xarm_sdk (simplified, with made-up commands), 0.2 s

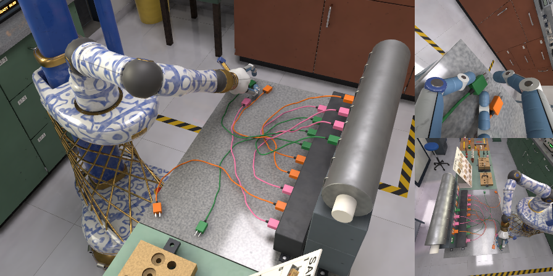R 285 479 822, -19 81 -56, 78 47 41, 34, tips 0 -24 146, 22 13 147, -21 13 146. Base. Camera 1103 -331 1754, -55 40 -73, 64 77 -6
arm.set_servo_cartesian([284.5, 478.8, 821.8, 143.9, -46.1, 148.8])
arm.set_gripper_position(201)
arm.move_thumb(0.0, -24.0, 146.1)
arm.move_index(21.8, 13.0, 146.9)
arm.move_middle(-21.3, 13.0, 146.3)
base.move(0.0, 0.0, 0.0)

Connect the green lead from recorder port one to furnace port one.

arm.set_servo_cartesian([284.9, 479.0, 820.0, 144.0, -46.0, 148.6])
arm.set_gripper_position(185)
arm.move_thumb(0.0, -23.0, 146.1)
arm.move_index(18.8, 11.0, 145.9)
arm.move_middle(-19.3, 11.0, 146.3)
